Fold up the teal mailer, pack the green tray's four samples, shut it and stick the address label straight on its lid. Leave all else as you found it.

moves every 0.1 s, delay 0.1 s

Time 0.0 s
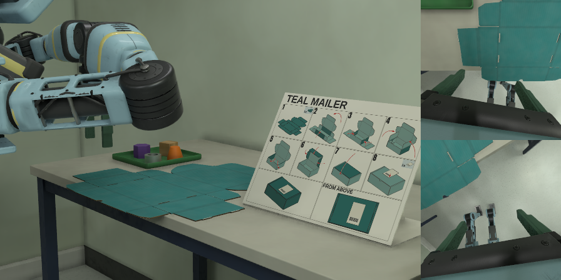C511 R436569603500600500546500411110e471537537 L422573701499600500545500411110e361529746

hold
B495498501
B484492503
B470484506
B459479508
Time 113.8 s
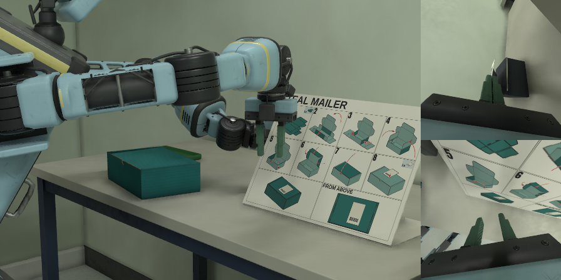C511 R530582629500600500594501465034e488532564 L562585688599512509488599499000e452546725

L494493502
hold
L501500500
hold
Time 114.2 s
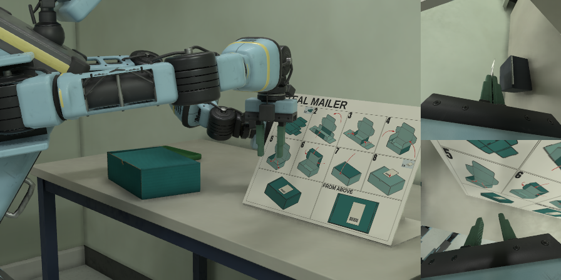C511 R530582629500600500594501465034e488532564 L557580689599513509487599499000e449542730

hold
L500499500
L500499501
hold
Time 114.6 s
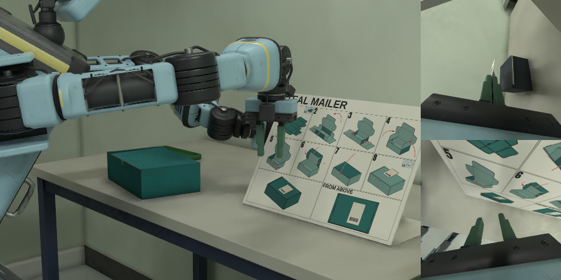C511 R530582629500600500594500465034e488532564 L558580689599513509487599499000e449542730

hold
hold
B498502502
B491507508
B481514516
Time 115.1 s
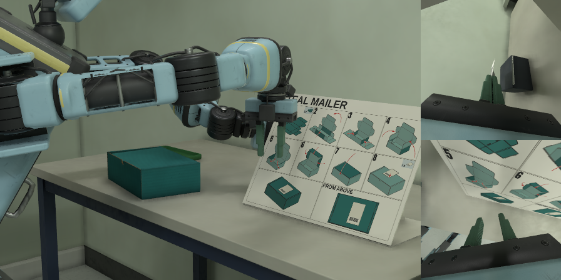C511 R530582629500600500594501465034e488532564 L557580689599513509487599499000e449542730

B472520524
B464525530
B459529535
B455532538
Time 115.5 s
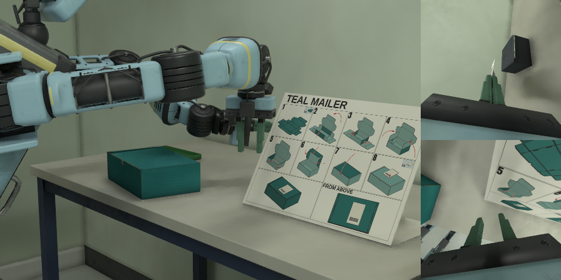C511 R517582645499600500596501471034e479532577 L540580707598513516488599498000e429542740

B455532539
B457530537
B462527533
B467523528
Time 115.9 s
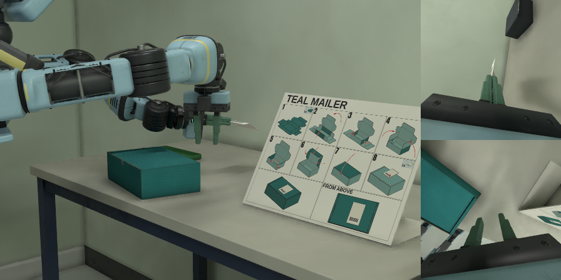C511 R490582670500600500598500482034e461532598 L506580734596512526488599496000e393542754

B476517521
B485511513
hold
hold
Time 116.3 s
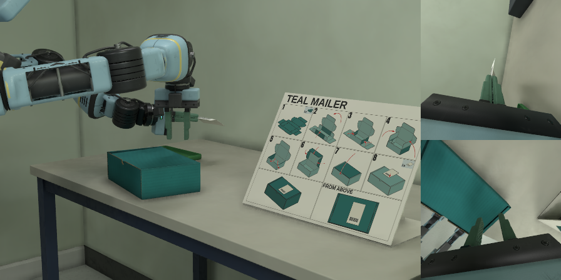C511 R474582683500600500599500489034e450532609 L485580748594512533489599496000e371542761

L500501496500501501500 B500500500
L487500480500506503500
L473498464500511504500
L469498455500513505500e486485510
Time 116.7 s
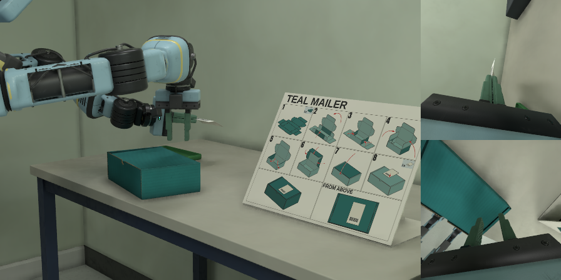C511 R474583683499600500599501489034e449532610 L484580744595514529486599496000e369541762

L470499453500514506500e489483507
L470499452500515507500e488484507
L468499453500515507500e491486505
L468497452500515506500e493487504
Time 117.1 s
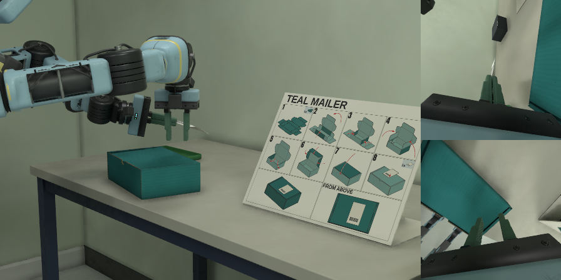C511 R474583683499600500599501489034e449532610 L470580725597523510477597500000e364535766

L468502452500514506500e495489501
L471497453499514506500e498486499
L470501453500514507500e501488497
L471502455500514505500e503490496
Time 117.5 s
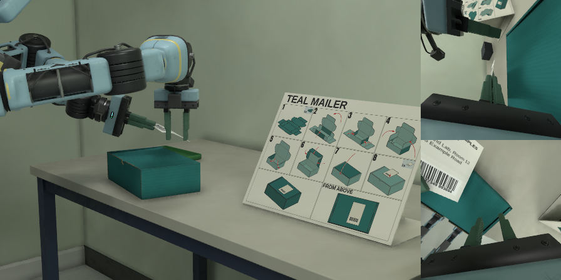C511 R474582683499600500599501489034e449532610 L456579705594531490469595505000e361530766

L474511461500512505500e506495495
L485507476500508503500e504497497
Le501501500
L499500499
